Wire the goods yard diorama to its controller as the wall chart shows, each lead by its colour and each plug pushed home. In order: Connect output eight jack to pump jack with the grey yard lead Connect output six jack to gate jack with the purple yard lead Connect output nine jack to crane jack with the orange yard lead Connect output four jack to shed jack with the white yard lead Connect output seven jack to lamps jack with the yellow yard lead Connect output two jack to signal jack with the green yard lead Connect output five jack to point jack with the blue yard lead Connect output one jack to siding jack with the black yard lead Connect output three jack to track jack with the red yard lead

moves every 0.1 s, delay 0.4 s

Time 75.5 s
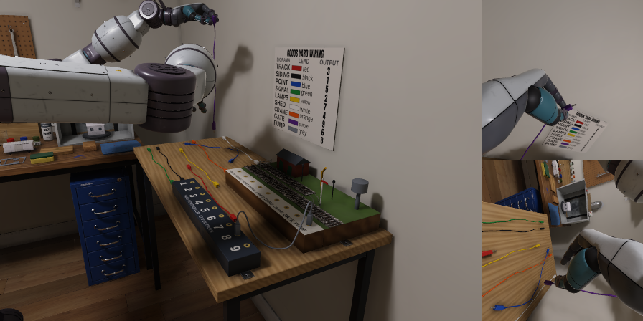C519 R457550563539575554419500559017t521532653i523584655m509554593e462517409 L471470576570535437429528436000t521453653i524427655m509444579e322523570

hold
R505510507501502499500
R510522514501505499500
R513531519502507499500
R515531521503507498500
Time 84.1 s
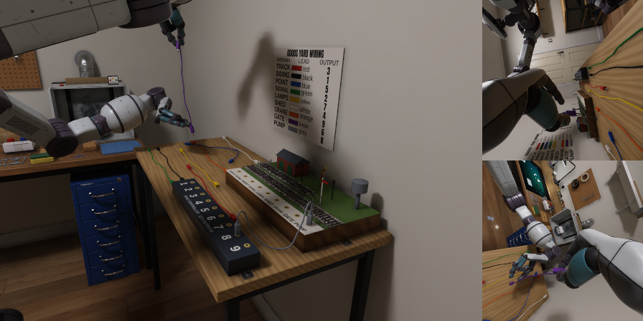C519 R441488559521590538412500548000t522543653i524569655m509556579e449470423 L442567571587535465530520593016t521467653i523415655m509446588e325576546

L486491506511502512500
L487488505511502514500
L490484502512503514500e494467521
L494481501512503514500e494460524
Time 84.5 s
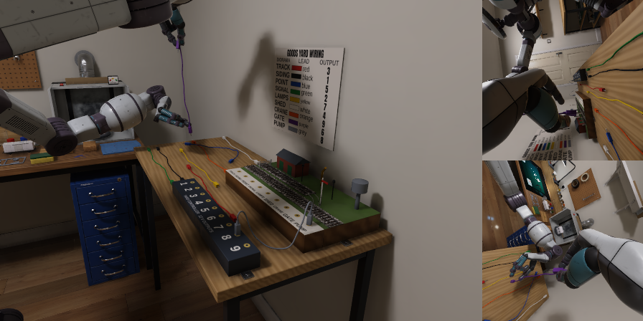C519 R442488559521590538412500548000t522543653i524569655m509556579e449470423 L439566572584542466530516594017t521468653i523416655m509446592e323573549

L496480500512503514500e498458523
L497482499511502514500e502462519
L498487499507501509500e502476511
hold
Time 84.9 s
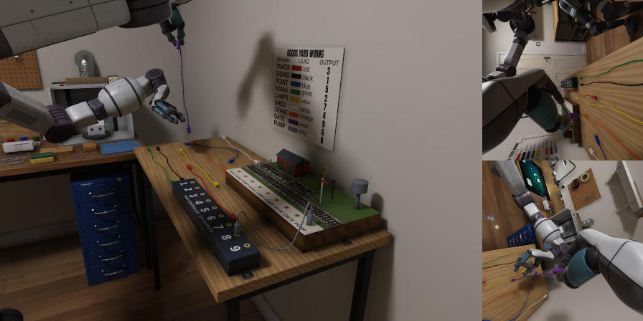C519 R441488559521590538412500548000t522543653i524569655m509556579e449469422 L435560574572563473531506595017t521468653i523416655m509445593e321560557

R500500500 L500500501
hold
hold
hold
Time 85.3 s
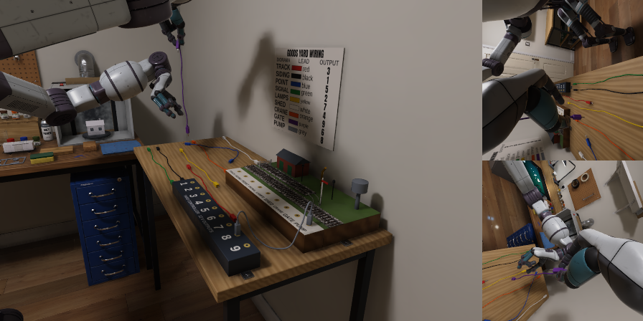C519 R441488559521590538412500548000t522543653i524569655m509556579e449470423 L433556574562575479532500595017t521468653i523416655m509445593e321550562

hold
hold
hold
hold
